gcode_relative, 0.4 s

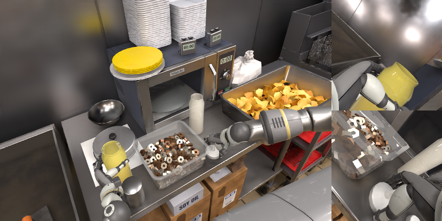R 613 -220 12, 0 -1 -100, 98 17 0, 67, tips 13 1 104, 18 78 105, 3 82 105, -10 80 102, -24 81 89. L 682 171 163, 70 -70 -14, -71 -71 0, 81, tips 13 9 104, 18 -86 105, 3 -87 105, -10 -87 102, -24 -87 86. Camera 179 210 741, 69 -35 -64, -50 -86 -7

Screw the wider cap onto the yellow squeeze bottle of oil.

T1 G91 G1 X0.1 Y0.0 Z-1.2 A0.0 B0.0 C0.0 S46.9
T1 M100 (thumb) 1.8 35.2 -4.9
T1 M100 (index) -0.9 -18.0 -0.1
T1 M100 (middle) 0.0 -1.3 -0.2
T1 M100 (ring) 0.0 -1.2 0.0
T1 M100 (little) 0.9 -2.2 1.0
T2 G91 G1 X2.4 Y-0.9 Z-0.6 A0.0 B0.0 C0.0 S63.2
T2 M100 (index) -0.1 6.0 0.1
T2 M100 (middle) 0.1 5.5 -0.1
T2 M100 (ring) 0.1 5.8 0.0
T2 M100 (little) 0.0 3.4 1.4
